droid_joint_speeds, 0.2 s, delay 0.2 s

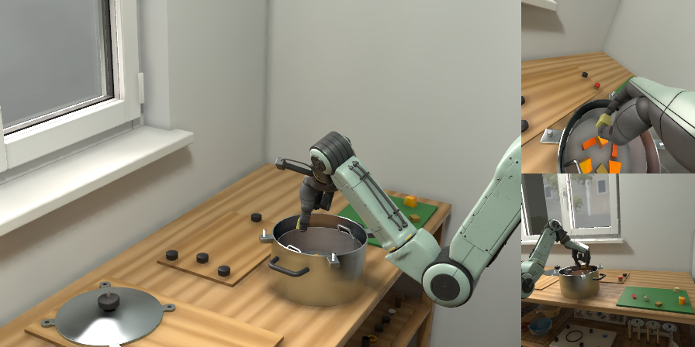R joints -20 15 119 -36 -108 57, 597 72 929, 16 9 -98, 59 -81 3, 11, tips 20 35 148, 21 76 150, 8 54 76, -13 52 68. Torso joints 604. Base. Camera -448 1210 1662, 67 -64 -37, -68 -73 2

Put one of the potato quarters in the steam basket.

[-0.02, -0.18, -0.21, 0.05, 0.35, 0.25, 1.00, 0.005, 0.005, -0.003, 0.000, 0.000, 0.000, 0.000, 0.000, 0.000, 0.000, 0.000, 0.000, 0.000, 0.000, 0.000, 0.00]
